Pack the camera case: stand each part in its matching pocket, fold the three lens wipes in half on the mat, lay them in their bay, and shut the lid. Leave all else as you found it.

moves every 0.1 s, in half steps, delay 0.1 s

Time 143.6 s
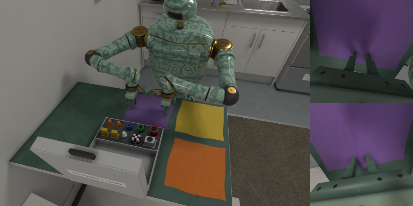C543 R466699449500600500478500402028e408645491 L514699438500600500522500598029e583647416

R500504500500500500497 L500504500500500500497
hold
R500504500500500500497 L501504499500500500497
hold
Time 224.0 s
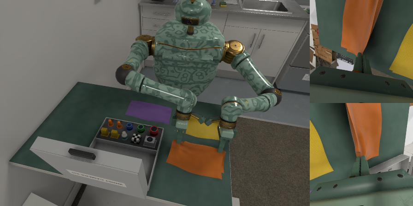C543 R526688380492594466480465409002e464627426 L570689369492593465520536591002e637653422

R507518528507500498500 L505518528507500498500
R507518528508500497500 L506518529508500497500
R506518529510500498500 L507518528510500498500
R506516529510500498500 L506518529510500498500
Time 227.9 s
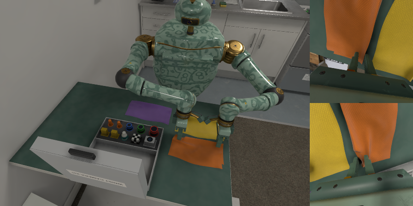C543 R529696392495598479478479405018e463632426 L574697383496598481521520596018e641654425

R497478503506500500500 L500470506503502500500
R497460503511500496500 L500454506507502498500
R500446503515500495500 L502444504514500496500
R500438500520500496500 L501438499518500495500
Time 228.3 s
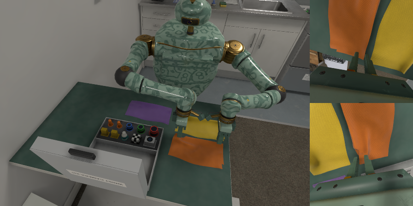C543 R528689392497599485478485404018e463629426 L574690384496599484522516596018e641650423

R500442500520500496500 L501438496520500496500
R500452500517500496500 L501450496517500496500
R500466500513500498500 L500464497513500498500
R500482500 L500480500507500498500
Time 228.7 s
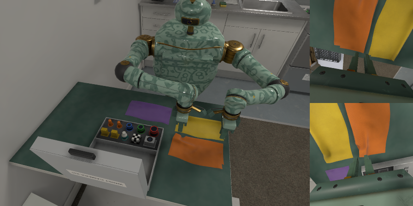C543 R528678392500600498478499402018e464622426 L574678383500600497523503597018e637639419

hold
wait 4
L501500501
hold
hold
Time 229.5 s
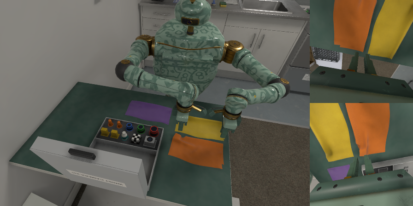C543 R528677392500600500478500402018e464621426 L575677383500600499523501597018e636636418

L499500501
hold
R499500501500500500516 L499502501500500500522
R499512501 L499512501
R497526503497500500500 L496526502499500501500
R496542504496500502500 L495544503497498500500
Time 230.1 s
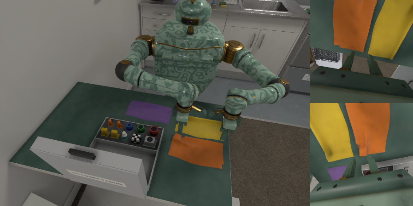C543 R528678392500600500478500402034e464622426 L574678383500600499523501597040e636637418

R493554507496500502500 L493556502496498502500
R495560506 L496560502
R499558504497500500500 L497560503
R500546503 L499550501e495540509
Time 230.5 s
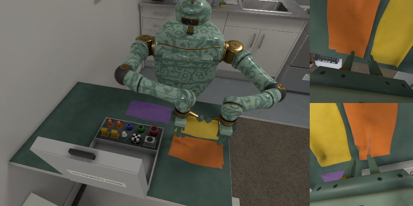C543 R527689393499600497478497403034e463628426 L573689383499600498522503598040e636645420

R500532503 L500534500499500499500
R500516503 L501516501
R501506501 L500504503
hold
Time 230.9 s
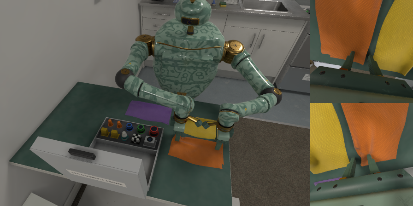C543 R527697393499600496478496403034e463633426 L573698383499600497522503598040e635651421

hold
R499498501
L500500500
R500500500 L500502500
R500502500
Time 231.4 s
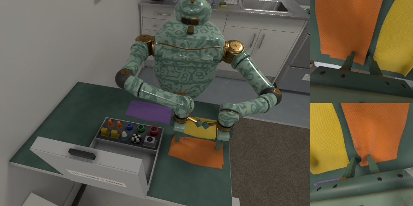C543 R527697393499600496478496403034e463633426 L573698383499600497522503598040e636651421

R501504501 L499504501
R500504503 L499504501
R499504501 L501504501
R499504501 L501504501
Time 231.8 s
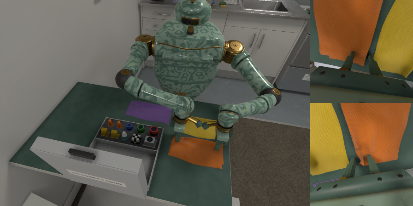C543 R527698393499600496478496403034e463633426 L573699383499600497522503598040e635652421

R500504500 L500504500
R500504500
R500506500
L501506501
hold
R500504500 L500504500
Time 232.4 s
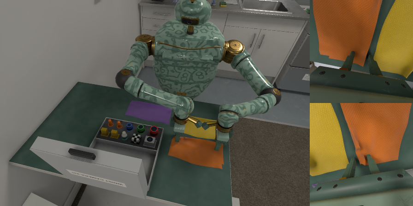C543 R527698393499600496478496403034e463634426 L573699383499600497522503598040e635652421

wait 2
R500504500501500499497 L501504501500500500497
hold
R500504503501500501497 L500504500500500500497
hold
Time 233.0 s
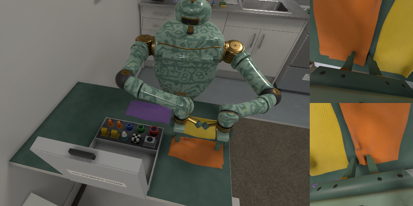C543 R527698393499600496478496403031e463634426 L573699383499600497522503598038e636652421

R500504503501500499497 L500504500500500500497
R500504503501500499500
R500504503501500499497 L501504501500500500497
hold
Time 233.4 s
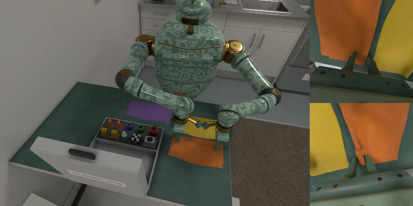C543 R527698393499600496478496403026e463634426 L573699383499600496522504597032e635652421

R500504503501500501497 L500504503501500499497
hold
R500504503503500500497 L500504503501500501497
R500504503501500499500
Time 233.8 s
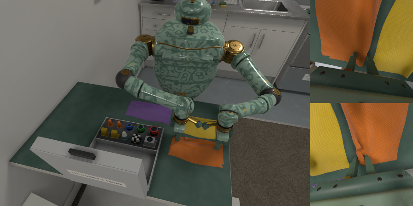C543 R527698393499600496478496403021e463634426 L573699383500600496522504597027e635652421

R500504503500500500497 L500504503501500499497
L500504503501500499500
R500506503503500500497 L501506501503500500497
R500504503
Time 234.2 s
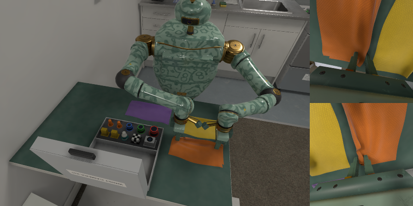C543 R527698393499600496478496403017e463634426 L573699383499600496522504597022e635652421

R500504503500500500497 L500504503500500500497
hold
R499504501500500500497 L500506503503500500497
hold
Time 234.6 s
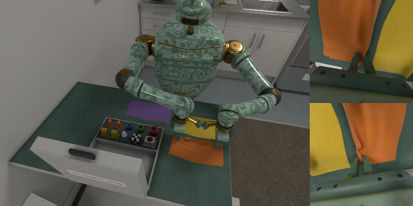C543 R527698393499600496478496403013e463634426 L573699383499600496522504597017e636652421

L501504501501500499497
hold
L502506504500500500497
hold
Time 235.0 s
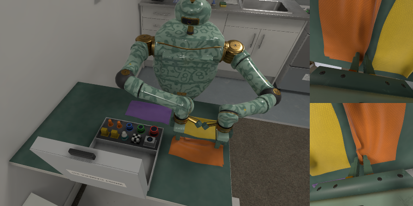C543 R527698393499600496478496403013e463634426 L573699383499600496522504597013e635652421

hold
R500506500
L501504501
R499504501
L501506501
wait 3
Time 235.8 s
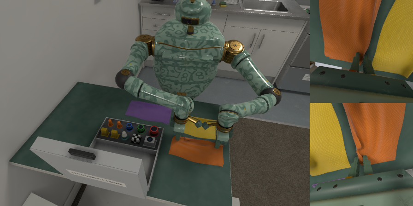C543 R527698393499600496478496403013e463634426 L573699383499600496522504597012e636652421

L501504501
R500506500
hold
hold
R499504501501500501495 L501504501503500500495
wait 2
R499504499500500500497
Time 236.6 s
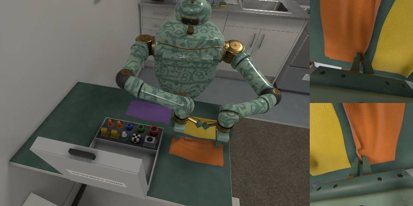C543 R527698393499600496478496403009e463634426 L573699383499600497522503597010e635652421

L501504501500498500497
R497504497500500500497 L501504501500498500497
L501504501501500499497
R496506499 L501504501501500499497
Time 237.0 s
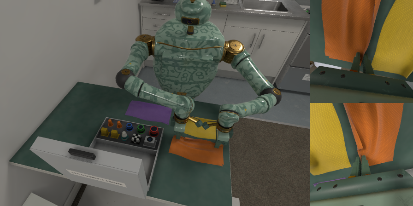C543 R527698393499600496478496403005e463633426 L573699383499600497522504598010e636652421

L501504501501500499497
R496506499500500500497 L501504501501500499497
hold
hold
hold
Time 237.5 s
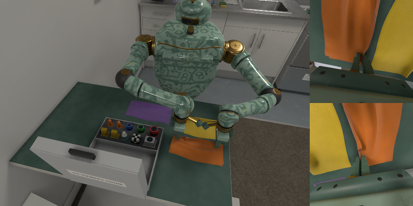C543 R527697393500600496478496402004e463633426 L573699383499600497522503598010e635652421

R495496493 L498492496500500500497
R494484489499502501500 L498478490497500500497
R492468482497502503500 L495462482497500500497
R494454476495500503500 L493450478496500502500
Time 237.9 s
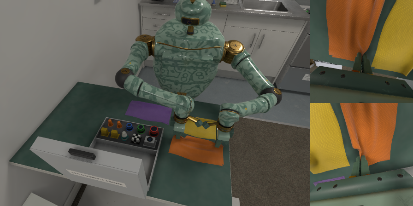C543 R526694391499600496477495403002e463631426 L572695381499600495522505597003e635650420

R495446472493498502500 L493446472494500500500
R495448469493500502500 L494448471494500500500
R492452466493500502500 L491450468493500502497
R491452465493500502500 L491450465493500502500
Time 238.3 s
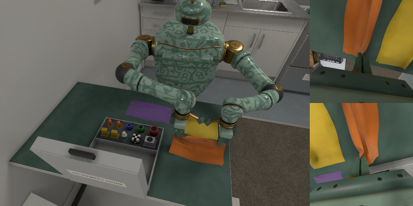C543 R525684385498600491478491403002e464625426 L571685375498600492522508597002e633644418

R491452465493500502500 L491452465493500502500
R492452466493500502500 L492452466493500502500
R494452465493500502500 L491450465492500501500
R494452465493500502500 L492450466492500501500
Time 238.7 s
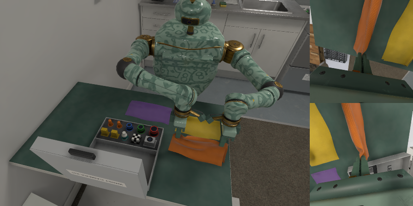C543 R524674377497599487478486403002e466619426 L569674368497599487522513597002e629639415

R492450469492500503500 L492450469490500502500
R493448475489500504500 L494448473489500504500
R494444479485500502500 L496444478485500502500
R496444480482500503500 L496442480482500503500
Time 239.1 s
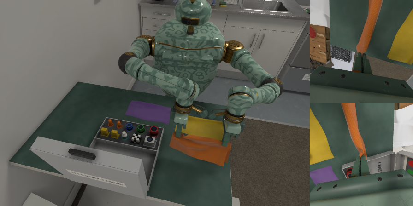C543 R522663371495598480478479405002e468612427 L567663361495598480522520595002e625633413

R496454486485500502500 L496450486485500502500e499490499
R499466492489500504500 L497466492489500504500
R498482496 L498484496
R500494500
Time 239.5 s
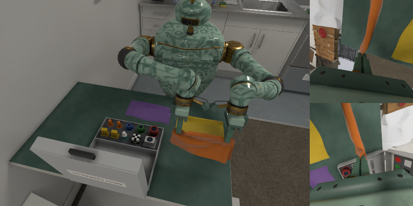C543 R522654368493595470479469407002e468607429 L567654358493595470521530593002e624630413

hold
hold
hold
hold
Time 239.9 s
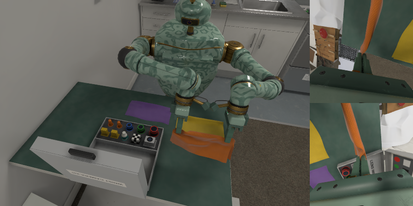C543 R521654368493595470479469407002e468606429 L567654358493595470521530593002e624630413

hold
hold
hold
hold
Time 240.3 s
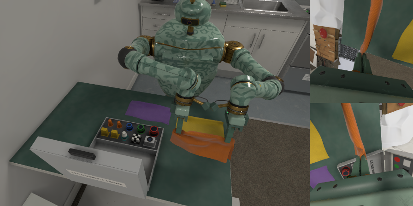C543 R522654368493595470479469407002e468606429 L567654358493595470521530593002e624630413

R500488503496500502500 L500486503494500500500
R502474504492500501500 L502474504490500502500
R502458507487500502500 L502460507486500504500
R503452508483500504500 L501452508485500502500
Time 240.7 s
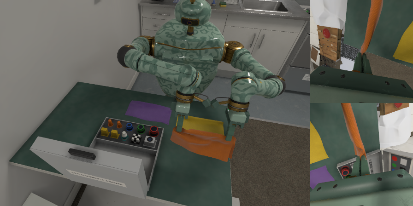C543 R522650368492594466479465409002e468605429 L567650358492594466521535591002e626629414

R502458507486500504500 L500458506486500504500
R500468506490500502500 L500468506490500502500
R500484503494500500500 L500484503494500500500
hold
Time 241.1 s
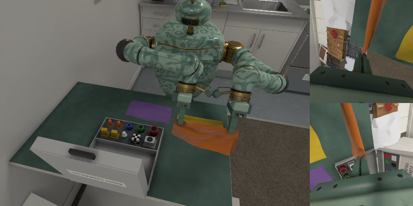C543 R522642369490590458480457412002e467600431 L567642359491590457520544588002e628626414

hold
hold
hold
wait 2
B499498495
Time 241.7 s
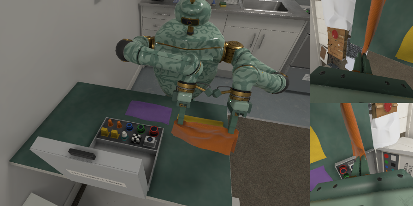C543 R522642369490590457480456412002e467599432 L567642359491590457520544588002e628626415

B497494482
B494489465
B491484450
B490482443
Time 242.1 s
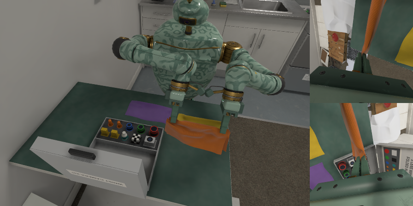C543 R508642374487590458473456414002e454599443 L552643360487590458527544586002e613626410

B490482444
B491484451
B494489467
B497495485
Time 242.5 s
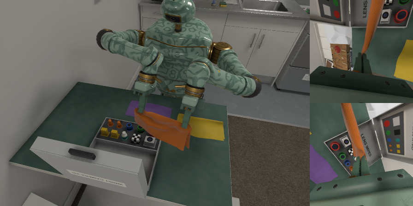C543 R480642385482590460461456419002e440599458 L522642366482590460539544581002e594626406

hold
hold
hold
hold
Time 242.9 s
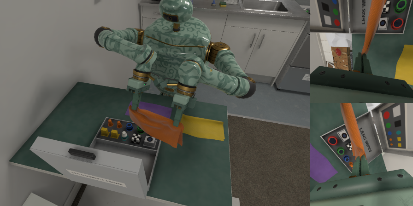C543 R476642388480590461459456420002e437599462 L517643367481590461541544580002e590626406

hold
hold
hold
hold
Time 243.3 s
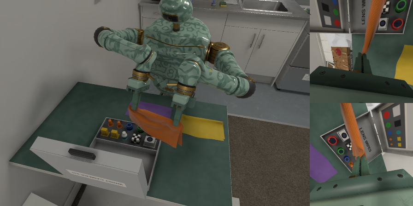C543 R476642388480590461459456420002e437599462 L517643367481590460541544580002e590626406

R486498498500498500500 L487498502500496500500
R470498495499494501500 L470498503499494501500
R450500490497490500500 L449498506497490500500
R436500488497488500500 L440498508497486500500
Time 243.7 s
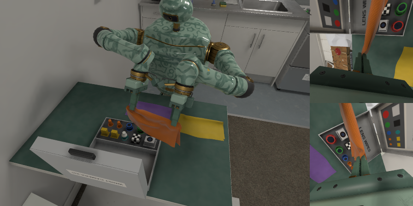C543 R473642387481590460461456419002e435600462 L514643367481590460539544581002e587625406

R430498489497486500500 L434498508497486500500
R431496487497486500500 L434498508497486503500
R433496486499486501500 L435498507497486503500
R433498486499486501500 L438498504497486500500
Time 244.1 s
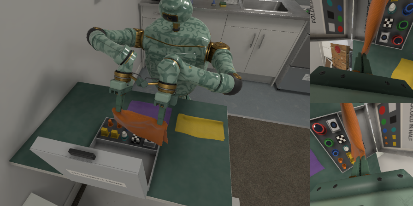C543 R458642384485589457470455416002e426602467 L500642369486589457529545584002e573622406

R437500481497486500500 L443500495496486502500
R443502474496488502500 L451502483493488502500
R454504462489492504500 L463504467486494504500
R463504451482496505500 L472506454478498507500
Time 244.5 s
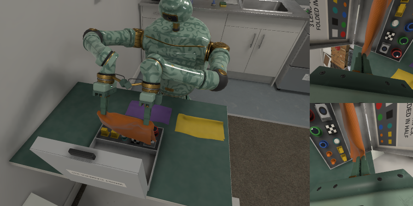C543 R445642379489588455479453414002e421605469 L488643367490588454521547586002e559620410

R472504441476498506500 L477508442475500507500
R480506432473500506500 L483508434473500506500
R484508427473500506500 L486508431473500506500
R486510426472500507500 L487508430473502506500
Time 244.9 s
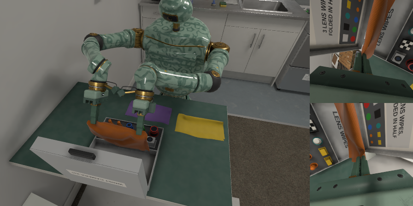C543 R438644367487580442482440422002e422611467 L482645355487579440517561577002e554623411

R487510427471500506500 L487510430473502506500
R487510430472500505500 L486512431473500506500
R486514431475500504500 L488518436476500506500
R488520436479500506500 L489522440482502505500
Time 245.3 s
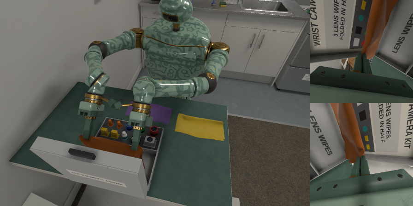C543 R434647351484567428485426434002e427618461 L479647340484566427515575565002e551626412

R493520448483500504500 L493520451486502504500
R495514463487500502500 L495514466490500502500
R497506482 L499506483493500502500
hold
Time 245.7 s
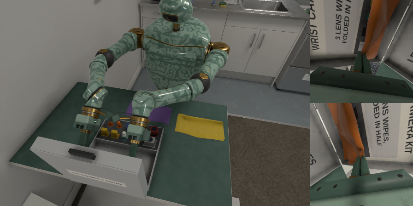C543 R431651340482558420487419443002e436625456 L476652329482558421513581557002e545628415

hold
L500500500
hold
hold
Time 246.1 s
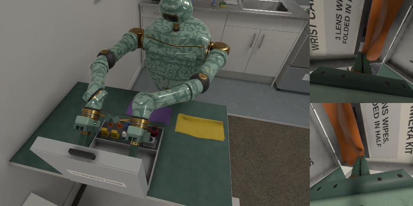C543 R431652339482557420487418444002e437625455 L476652329482557420512582556002e545628415

hold
hold
L500496503
hold
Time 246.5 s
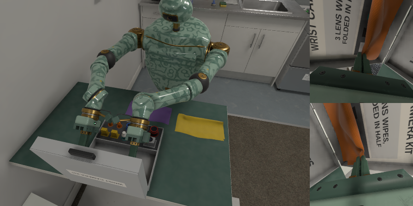C543 R431652339482557420487418444002e437625455 L476652329482557420513582556002e544628415

hold
hold
hold
hold
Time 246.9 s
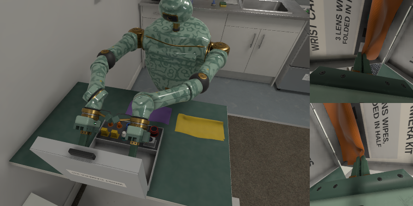C543 R431652339482557420487418444002e437625455 L476652329482557420512582556002e544628415

hold
L501500501
R501506501 L501506501
R501516501 L501516501501500499500
R501526501503502500500 L500526500
R501532501 L501532501
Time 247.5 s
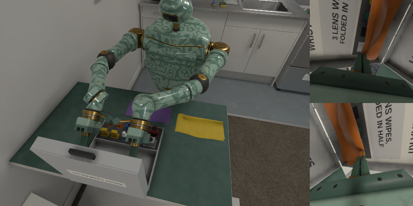C543 R431654339482557420487418444002e437626455 L476654329482558420513582556002e544629415

R504536504503500500500 L504536504503500500500
R505536510503500500500 L505536510504500498500
R505530518507500498500 L504532517507500498500
R507530525511500496500 L507530522510500498500
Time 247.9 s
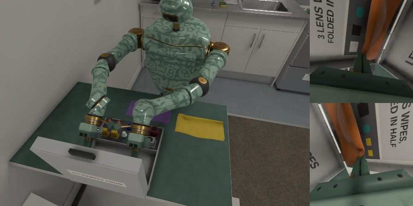C543 R432662340482560422487420442002e437630455 L477662330483560422514580558002e545633415

R507530528514500496500 L506528527513500498500
R508530531515500498500 L506530529514500496500
R506528532517500496500 L508530531517500496500
R506528532518500495500 L508528534520500496500
